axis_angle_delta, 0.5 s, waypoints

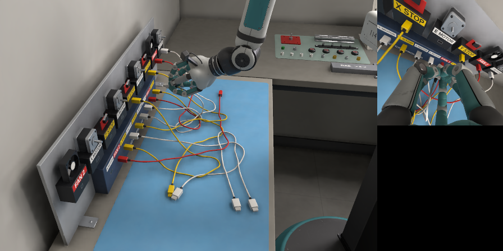R 644 -253 150, 76 -41 -50, -58 -77 -26, 7, tips 0 -9 142, 7 -2 141, 5 8 142, -3 15 144, -11 -12 144. Camera 723 708 688, -10 -80 -59, -99 14 -1

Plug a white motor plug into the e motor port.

position: 6.0 -0.9 -0.3; rotation: -0.10 -0.30 0.95 9.1; gripper: 0.3; thumb: 0.0 1.3 -0.9; index: -1.9 0.5 -1.5; middle: -1.2 -1.8 -1.7; ring: 1.1 -2.5 -1.9; little: 2.2 1.6 -1.8
